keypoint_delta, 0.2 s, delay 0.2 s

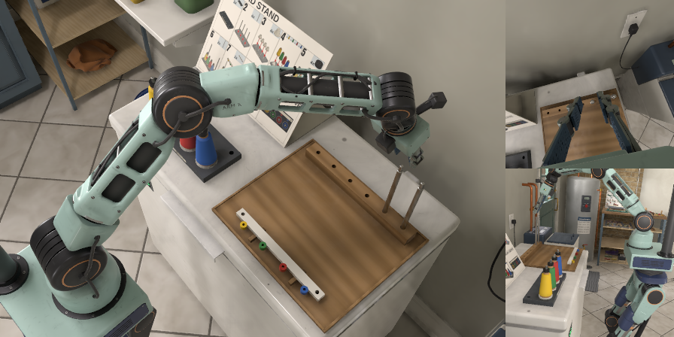R 323 926 692, 32 91 26, 64 0 -77, 36. Base. Camera 1209, 0 82 58, 100 1 0

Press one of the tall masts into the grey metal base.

R500512500503498500502498499 B500500500
